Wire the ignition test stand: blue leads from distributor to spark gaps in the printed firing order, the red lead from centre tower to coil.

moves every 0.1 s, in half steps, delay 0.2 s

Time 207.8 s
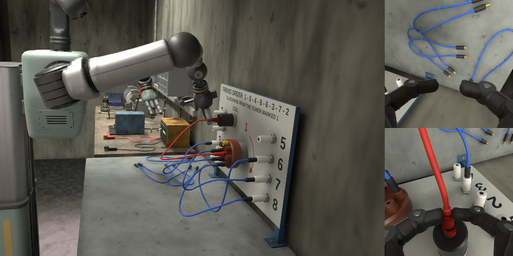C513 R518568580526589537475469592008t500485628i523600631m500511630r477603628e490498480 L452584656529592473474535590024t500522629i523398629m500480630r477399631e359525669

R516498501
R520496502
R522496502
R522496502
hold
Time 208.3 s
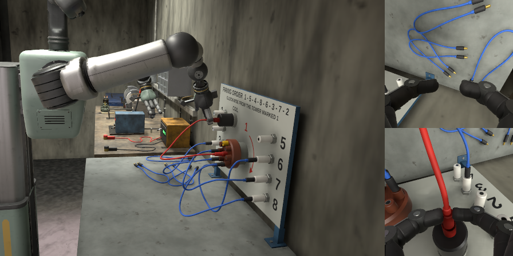C513 R518568580526589537474470592008t500485628i523600631m500510630r477603628e490498480 L451584656529592473474535590024t500522629i523398629m500480630r477399631e359525669

hold
R509496498t500509495i500503498m500484491
R499496498500500500500t500500501i500501500m500499500e496490499
R497496497t500499500m500499500
Ri500499501m500501500
Rt500500499
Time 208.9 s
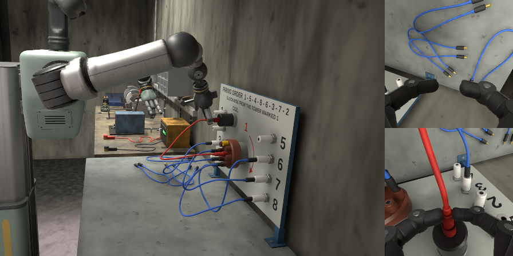C513 R518568580526589537474470592009t500484629i523602630m500511630r477603628e489497480 L452584656529592473474535590024t500522629i523398629m500480630r477399631e360525669

Rt500499499m500501499
Rt500496499m500505499
Rt500493500i500501499m500509500
Rm500507500
Rt500498501i500502498r500500501
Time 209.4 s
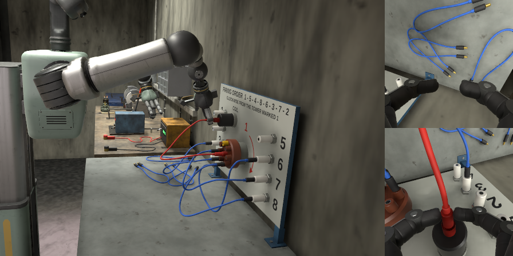C513 R518568580526589537474470592014t500481628i523601631m500513630r477603628e489497480 L452584656529592473474535590024t500522629i523398629m500480630r477399631e359525669

Rt500501500m500501500
hold
Rt500501500i500503497
R497500497r500501499
R495500496
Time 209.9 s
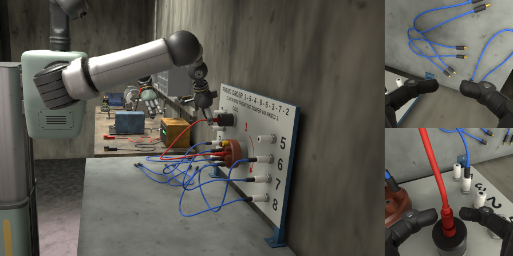C513 R518568580526589537474470592024t500478628i523600631m500520630r477602630e489497480 L452584656529592473474535590024t500522629i523398629m500480630r477399631e359525669

Ri500504497
hold
Ri500502498
hold
hold
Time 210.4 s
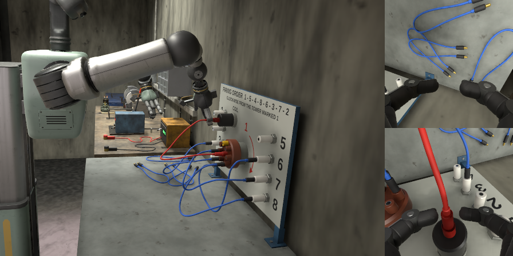C513 R518568580526589537474470592024t500478629i523602630m500520630r477601630e489497480 L452584656529592473474535590024t500522629i523398629m500480630r477399631e359525669

hold
Rt500503500m500497500r500501499
Rt500505500m500496500
Rm500496500
Rt500504500m500496500
Rm500496500
Rt500498500m500496500
Rm500496500
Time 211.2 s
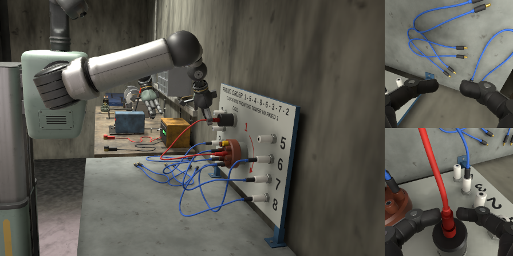C513 R518568580526589537474470592017t500482629i523603629m500516630r477601631e489497480 L452584656529592473474535590024t500522629i523398629m500480630r477399631e359525669

Rm500496500
Rm500495500
Rt500505498i500499501m500495497
Rt500512494i500495505m500485490r500499501
Rt500518489i500494505m500477481r500496503
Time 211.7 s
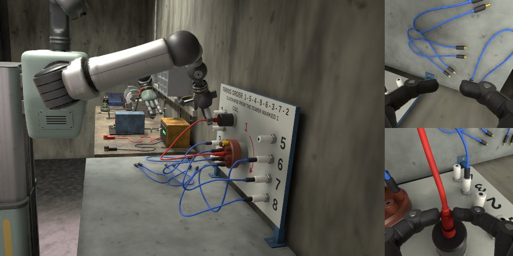C513 R517568580526589537474470592012t500480629i523603629m500511631r477601631e489497480 L452584656529592473474535590024t500522629i523398629m500480630r477399631e359525669

Rt500518489i500494505m500475480r500493506
Rt500519489i500494505m500473479r500493505
Ri500494505r500494505
Ri500493505m500472478r500493505
Rr500493504
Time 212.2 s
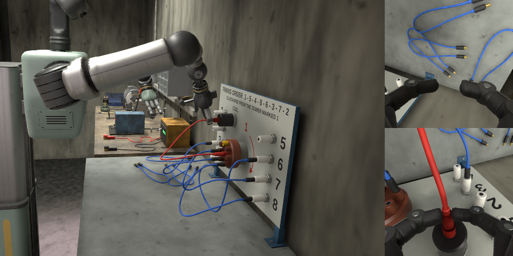C513 R518568580526589537474470592008t500484628i523596635m500510630r477595636e489497480 L452584656529592473474535590024t500522629i523398629m500480630r477399631e359525669

Rm500472477r500496502
Ri500497502r500497502
Ri500496502r500495503
hold
Rr500498501
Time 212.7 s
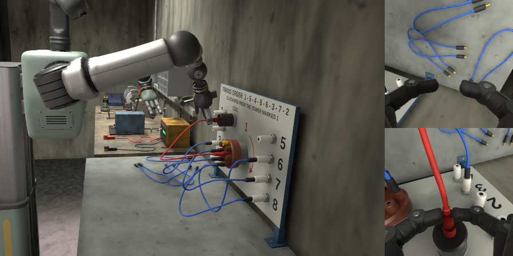C513 R518568580526589537474470592008t500485628i523589640m500510630r477587641e489497480 L452584656529592473474535590024t500522629i523398629m500480630r477399631e359525669

Ri500496502r500499500
hold
Ri500496502r500499500
Ri500497501r500497501
hold
Ri500497501r500497501
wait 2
Ri500513493r500513493
Ri500518489r500518489
Ri500518489r500518489
